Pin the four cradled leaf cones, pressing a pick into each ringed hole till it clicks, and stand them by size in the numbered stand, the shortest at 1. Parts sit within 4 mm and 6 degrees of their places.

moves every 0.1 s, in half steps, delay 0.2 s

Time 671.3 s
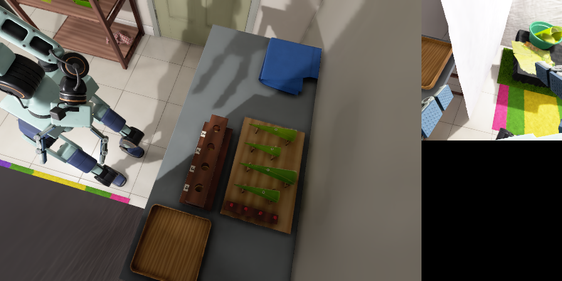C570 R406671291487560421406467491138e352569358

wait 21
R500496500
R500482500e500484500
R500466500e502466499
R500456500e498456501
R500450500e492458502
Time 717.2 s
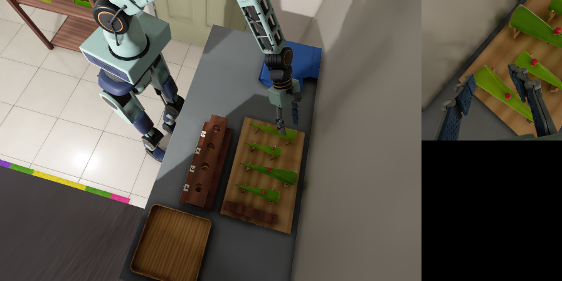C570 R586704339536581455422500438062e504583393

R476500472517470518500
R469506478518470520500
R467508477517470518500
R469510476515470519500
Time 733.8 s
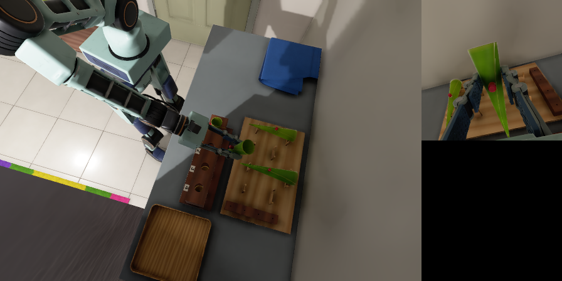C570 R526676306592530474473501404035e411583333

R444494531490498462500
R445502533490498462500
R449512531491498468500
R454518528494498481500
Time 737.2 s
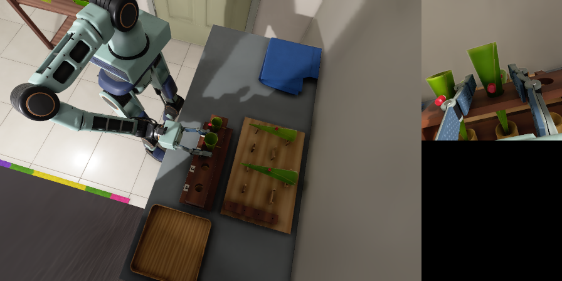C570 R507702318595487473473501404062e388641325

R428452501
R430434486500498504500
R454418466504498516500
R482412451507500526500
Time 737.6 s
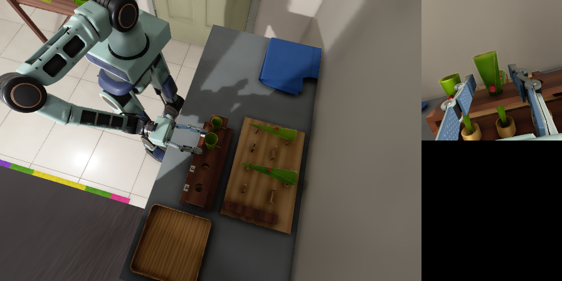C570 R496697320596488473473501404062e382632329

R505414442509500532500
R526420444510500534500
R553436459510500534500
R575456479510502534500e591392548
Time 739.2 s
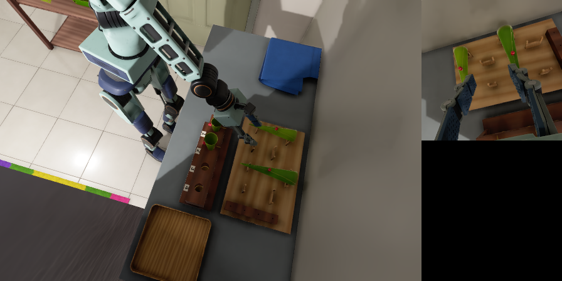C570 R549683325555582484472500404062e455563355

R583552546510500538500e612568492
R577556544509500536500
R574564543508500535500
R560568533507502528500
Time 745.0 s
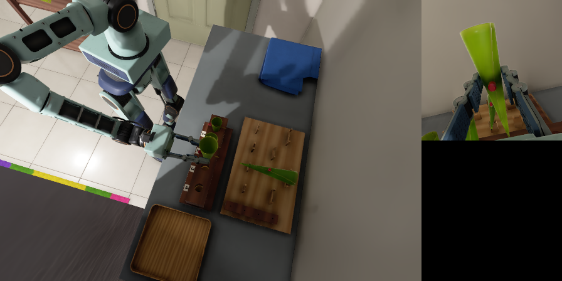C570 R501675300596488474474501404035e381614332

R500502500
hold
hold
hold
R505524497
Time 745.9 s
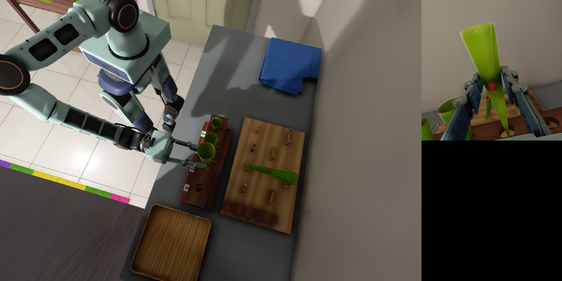C570 R501686299596488474474501404035e383624329

R500572500
R501552502
R501532502
R500514500
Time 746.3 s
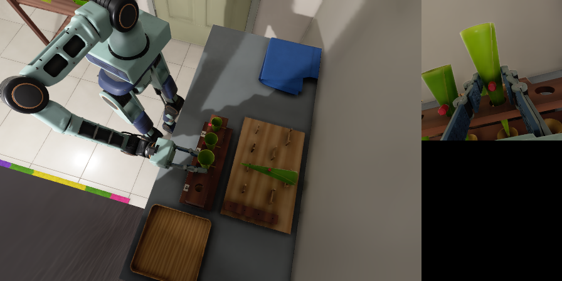C570 R501700299596488474474501404035e385635327

hold
hold
R500504500500500500527
hold
hold
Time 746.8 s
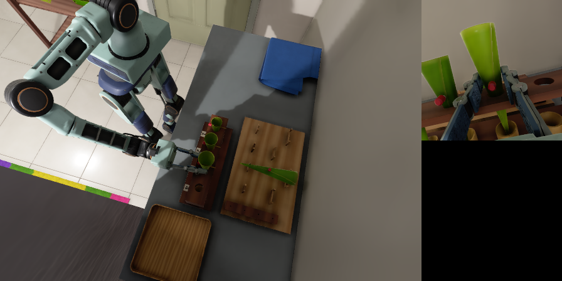C570 R502702299596487474474501404035e386638326

hold
hold
hold
hold
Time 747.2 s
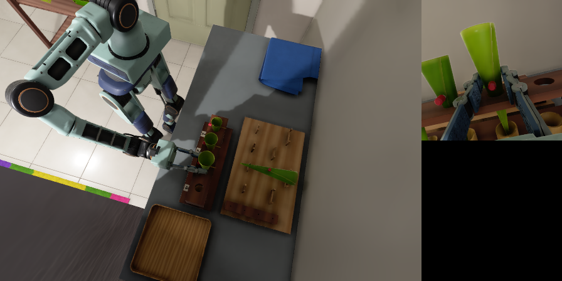C570 R502703299596487474474500404036e386639326

hold
hold
hold
R486496503
R462490510
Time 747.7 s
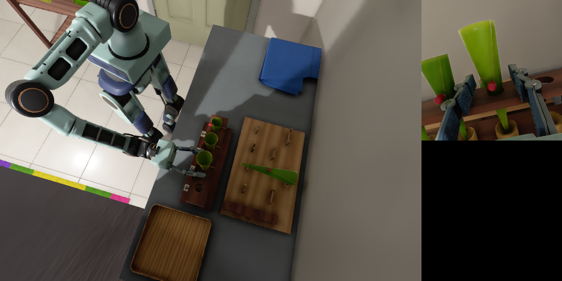C570 R502703299596487474474501404062e386639326

R443472513
R438444516500500500500
R449418512e462414535
R475400505e476404531
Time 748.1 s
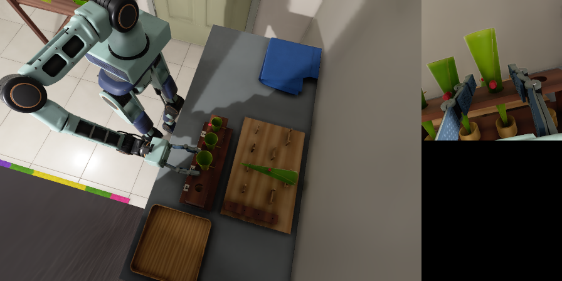C570 R494700301596488474474501404062e381634329

R500398496500498504500e499394528
R520406491502500512500
R539426492507500521500
R558452493509500529500
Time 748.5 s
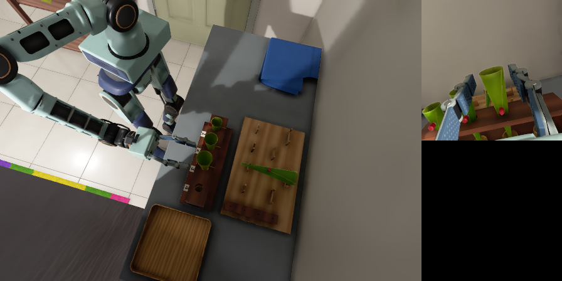C570 R488680302596490473473501404062e377612336

R570478493510500535500
R573498496510500535500
R573512496509500536500
R571522497509500536500e580448504
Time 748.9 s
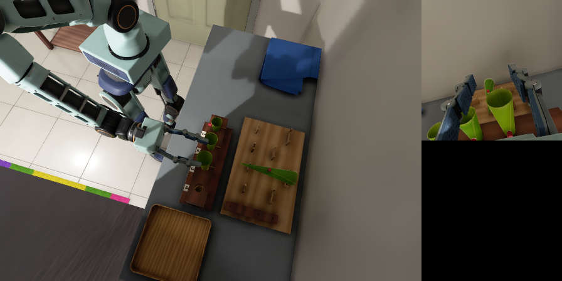C570 R499669300596512473473501404062e389587341

R570528498511500537500e579458502
R567532497511502537500e582466500
R567534497510502538500
R567536497510500538500
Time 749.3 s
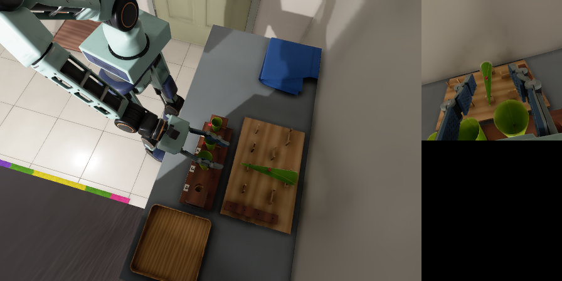C570 R515673300589540476473501404062e407575342

R565536498510500535500
R564538499509500536500
R563540497510502538500
R563540497510502538500
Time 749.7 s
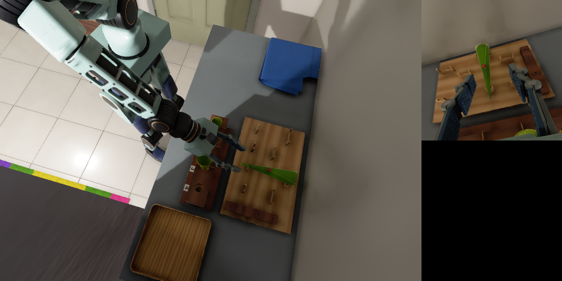C570 R530681299574564480473501404062e423573339

R562540496510502538500
R561542498510500538500
R561542498509500536500
R559544499509500536500
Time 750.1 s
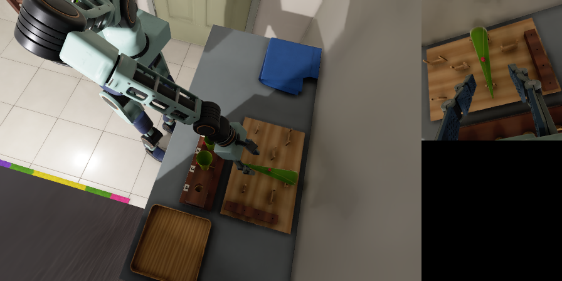C570 R544689298553583485472500404062e435585329

R559546499509500536500
R561548498509502536500
R553546496508502530500
R540546498503500519500
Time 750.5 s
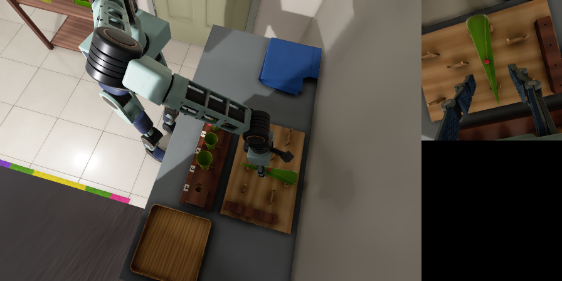C570 R559700299525597493472500404062e467604327

R523534496500500509500
R509514495
hold
R499498498
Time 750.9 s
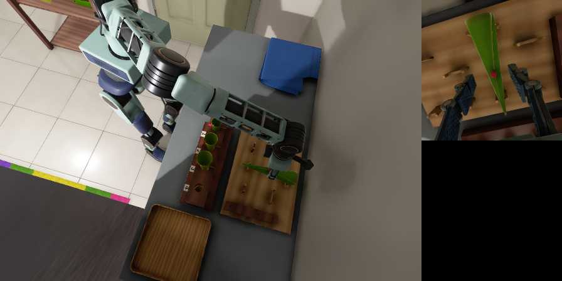C570 R567709299511599497472500404062e479615330

hold
R502508499
R502526499
R500544500
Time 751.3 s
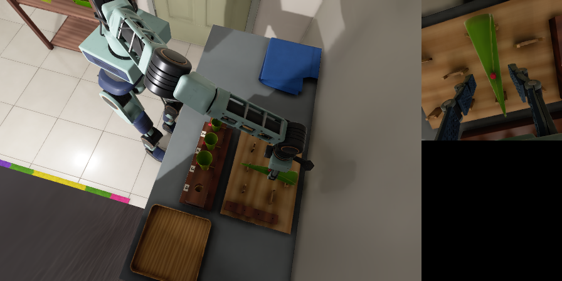C570 R567709298512599496472500404062e479615330

R500554500
R499550498
R500540500
R500522500
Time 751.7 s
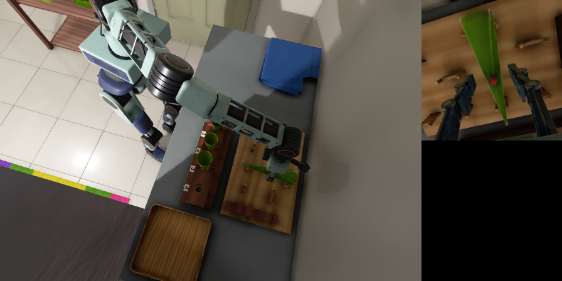C570 R567719298512599496472500404062e481621330

hold
R500500500
hold
hold
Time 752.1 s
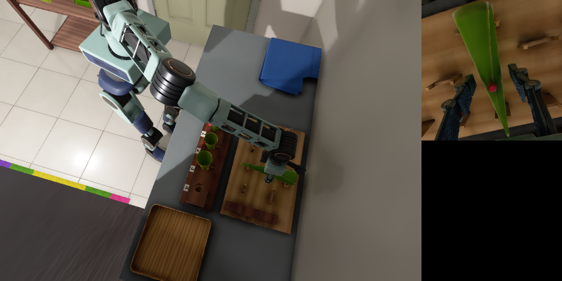C570 R567723298512599496472500404062e481623330

R500500500500500500472
hold
hold
hold
hold
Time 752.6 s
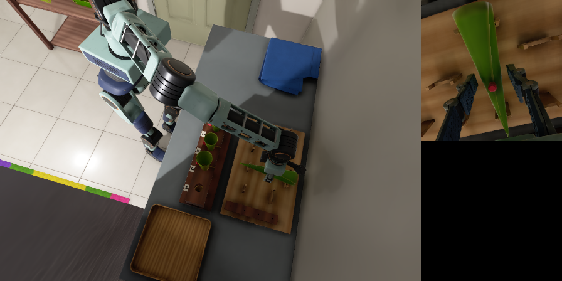C570 R567723298512599496472500404051e481623330

hold
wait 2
R500480500
R499454498
R496426497499500494500
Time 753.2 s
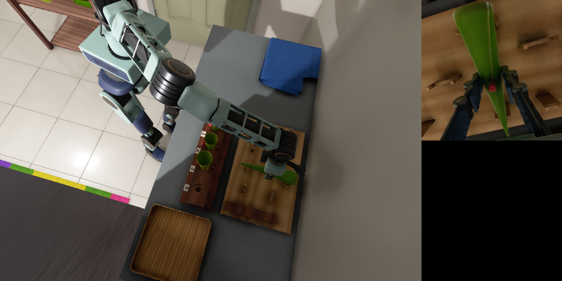C570 R567723298512599496472500404035e481623330

R492412493497500486500
R483412486494500476500
R476424481491500468500
R469432478491500464500
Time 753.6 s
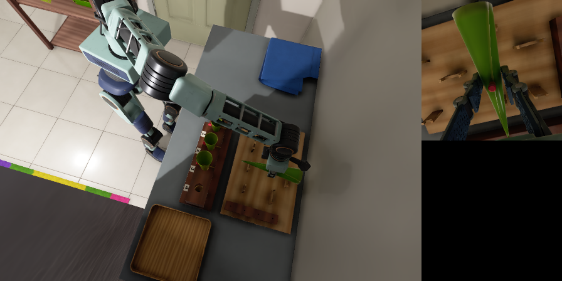C570 R566709297517598494472500404035e475612328

R466436476490500462500
R462440473490500462500
R458444470491500464500
R452446472491500464500
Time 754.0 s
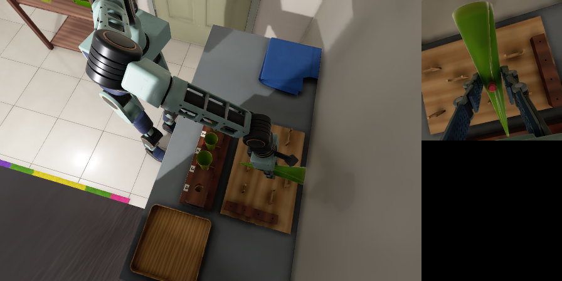C570 R559691292545588486471500404035e447594325

R447452475490498462500
R440458478490498462500
R436464479490500462500
R432472485489500463500
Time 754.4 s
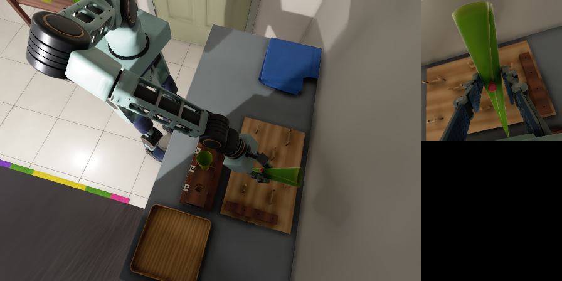C570 R550681287565574481472500404035e430590326

R431480490489500463500e394536506
R427486492490498462500e377572502
R424490492490498462500e368604505
R426496498490498462500e373620514
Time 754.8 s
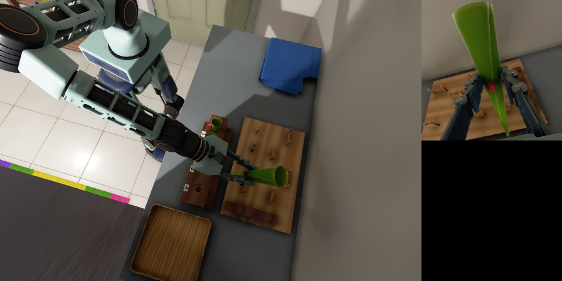C570 R533674283584548475472500404035e401595329

R426498498490500462500e392612524
R426502498490500462500e422586528
R427504500490500462500
R424506499490500462500
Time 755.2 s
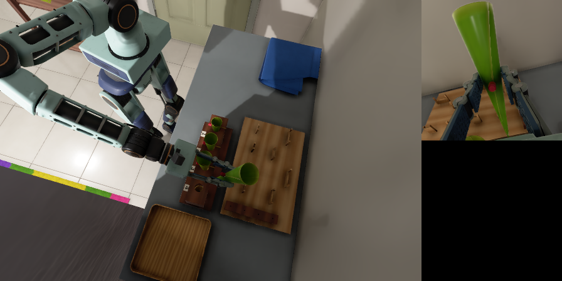C570 R518673282593524473473500404035e382613332

R424506494490500465500
R434514489493498474500
R453516485496498484500
R475512489
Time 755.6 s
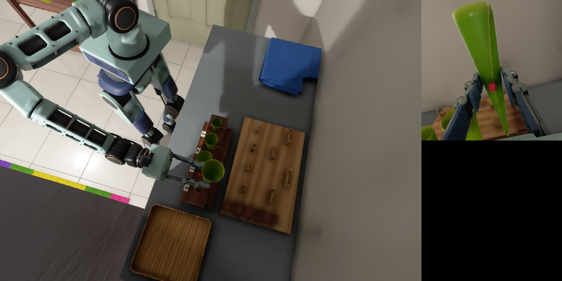C570 R501674282596495473473501404035e371627338

hold
hold
hold
R505524497
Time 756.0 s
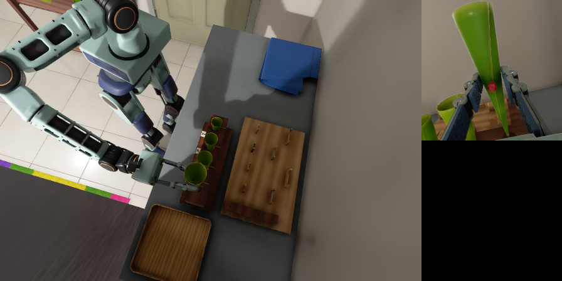C570 R494676280596488474474501403035e370631338

R508550498
R508572498
R502580499
R500580500
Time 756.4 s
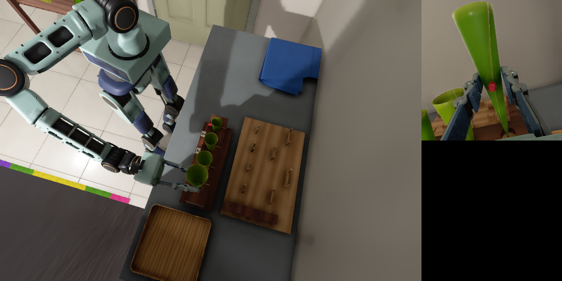C570 R495682280596488474474501404035e371635337

R500570500
R500550500
R500532500
R500516500
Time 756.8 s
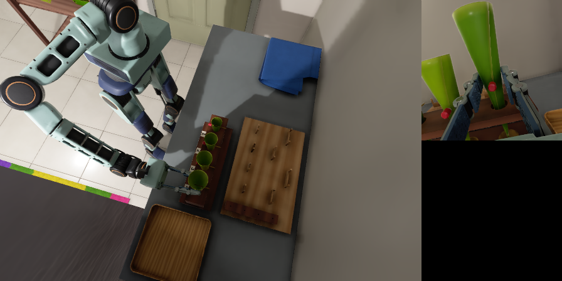C570 R496698280596487474474501403035e375647334

hold
R500502500
hold
R500502500501500502531
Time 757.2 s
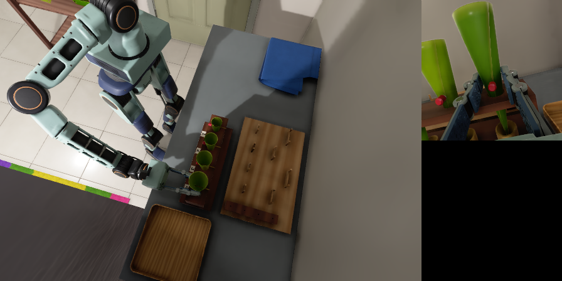C570 R496702280596487474474501404035e376650334

hold
hold
hold
hold
hold
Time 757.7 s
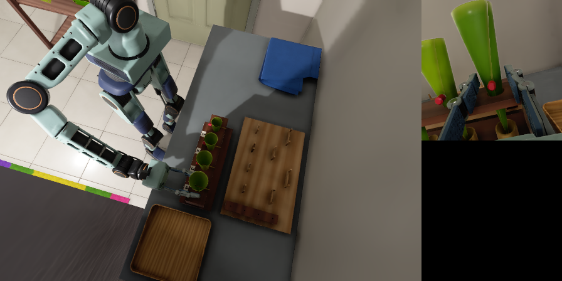C570 R496703280596488474474501404062e376649334

R497500502
R481498506
R458496512
R436490517e460480531
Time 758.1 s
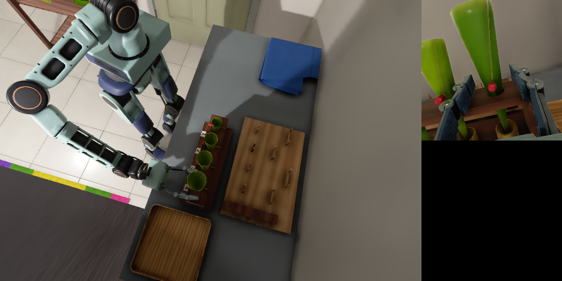C570 R496703280596488474474501404066e376649334

R424484519e456472536
R433484519e467470527
R453488515
R478492505
